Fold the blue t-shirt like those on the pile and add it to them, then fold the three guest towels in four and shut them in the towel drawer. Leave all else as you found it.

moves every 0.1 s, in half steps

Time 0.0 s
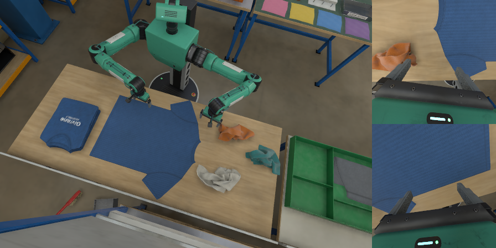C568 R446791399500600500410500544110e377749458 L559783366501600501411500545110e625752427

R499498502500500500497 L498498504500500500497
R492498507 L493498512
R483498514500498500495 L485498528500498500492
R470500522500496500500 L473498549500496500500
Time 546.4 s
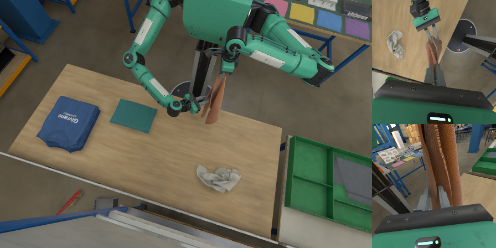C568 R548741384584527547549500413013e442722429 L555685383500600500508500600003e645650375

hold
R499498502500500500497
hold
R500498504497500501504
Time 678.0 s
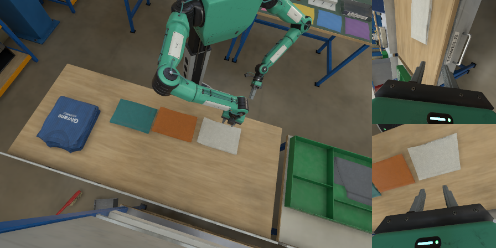C568 R579749351500600500594500466043e492662358 L641801426481564426516577562042e704717526

hold
hold
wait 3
R499498502 L499498502
R501500503 L501498503
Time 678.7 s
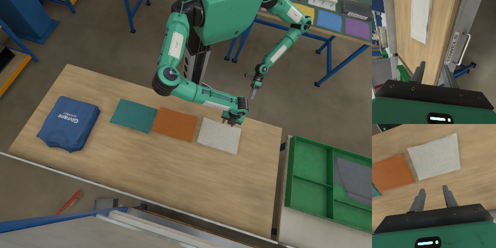C568 R579749351500600500594500466043e492662358 L641801426481564426516577562042e704717526

hold
R499498502
hold
hold
R497502501 L499502502
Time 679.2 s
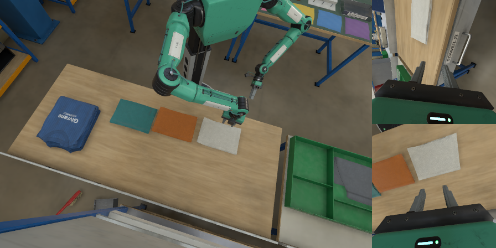C568 R579750351500600500594500466043e493663358 L641801427481564426516577562042e704717526

R497508501e503512499 L499510502e500510496
R496520503e503524499 L497520501e503520495
R499530502e503534499 L498530499500502500500e502532496
R499538502e503542499 L498538499e499540497
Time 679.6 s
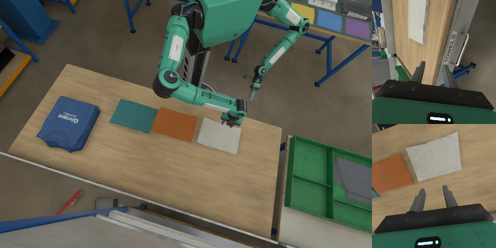C568 R579754351500600500594500466043e493667358 L641806426481564426516577562042e704721526

R499546502e504546500 L499548502e496546498
R496546503e503546499 L499546502e497546496
R496544503e503546499 L499542502e499544497
R497540501e503544499 L497540501e499542497
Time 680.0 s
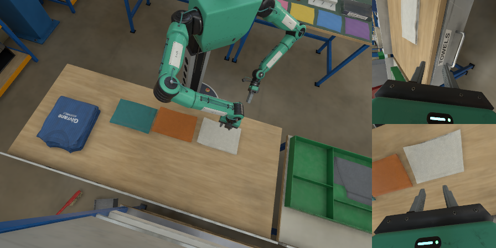C568 R579766351500600500594500466043e493677358 L641818426480564426516577562042e704731526

R499536502e503540499 L498538504e500540496
R499538502e503540499 L499536502e502540496
R499540502e503544499 L499538502e502542496
R497540501e503546499 L497540501e499544497
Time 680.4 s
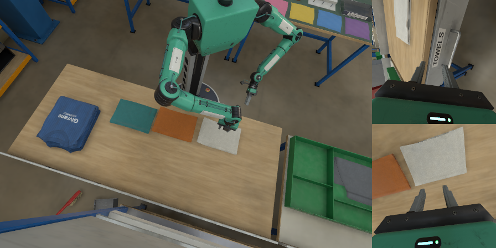C568 R580774351500600500594500466043e493686358 L641826427480564426516577562042e704740526

R497542501e503544499 L497542501e499544497
R497542501e503544499 L499542502e499544497
R499540502e503544499 L499540502e500542496
R499538502e503542499 L499538502e500540496
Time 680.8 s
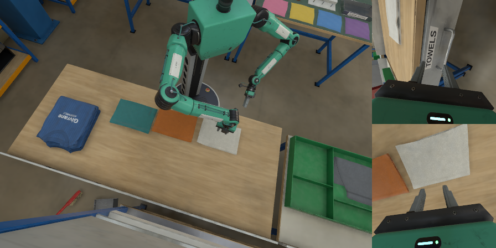C568 R579784351500600500594500466043e493695358 L641836427480564426516577562042e704749526

R498538504e503542499 L497538501e499540497
R496534503e503540499 L497536501e499540497
R497534501e503538499 L499534502e502538496
R497538501e503542499 L499538502e502540496
